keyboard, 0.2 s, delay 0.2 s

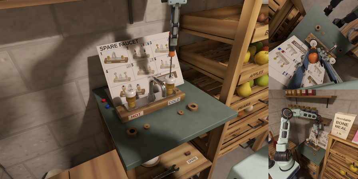R 140 174 625, -2 100 1, -12 1 -99, 31. Base. Camera 474, -4 54 84, 100 8 0

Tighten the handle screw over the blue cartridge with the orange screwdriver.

> r6 q3 x30
